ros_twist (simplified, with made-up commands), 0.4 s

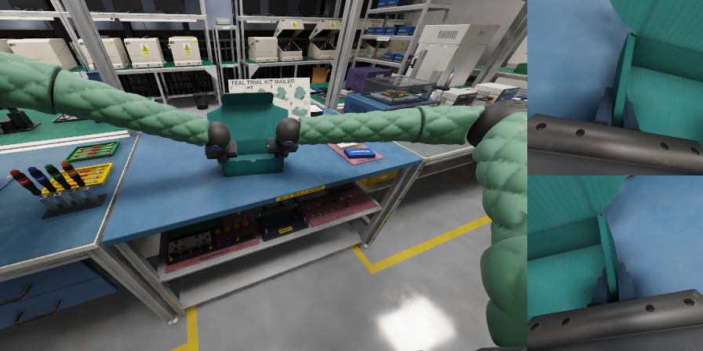R 807 -169 38, 62 0 -78, 0 -100 -1, 10. L 808 60 30, 59 0 -81, -1 -100 0, 9. Base. Head -8 38. Camera 145 -12 456, 78 -11 -62, -14 -99 0

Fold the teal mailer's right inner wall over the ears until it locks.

right_twist: {linear: {x: 0.000, y: 0.000, z: -0.051}, angular: {x: 0.00, y: 0.00, z: 0.00}}
right_gripper: {position: 0.008}
left_twist: {linear: {x: -0.001, y: 0.000, z: 0.001}, angular: {x: 0.00, y: 0.00, z: 0.00}}
left_gripper: {position: 0.009}
cmd_vel: {linear: {x: 0.000, y: 0.000}, angular: {z: 0.000}}
head: {pan: 0.00, tilt: 0.00}
